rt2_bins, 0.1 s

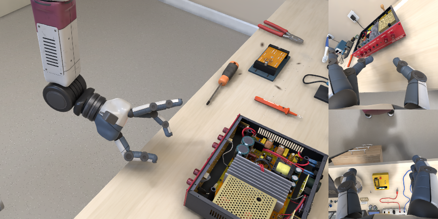R 509 25 150, 0 0 -100, 0 100 0, 126, tips 0 -75 145, 23 74 147, 0 74 147, -23 74 147. L 622 465 65, 90 25 -36, -4 -77 -64, 46, tips 0 33 145, 23 -102 129, 0 -31 147, -23 -101 131. Camera 868 85 630, -37 60 -71, 82 57 5

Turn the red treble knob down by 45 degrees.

1 128 128 128 128 128 128 0 128 128 128 128 128 128 128 128 128 128 128 128 128 128 128 128 128 128 160 128 128 128 128 128 128 128 128 128 128 128 128
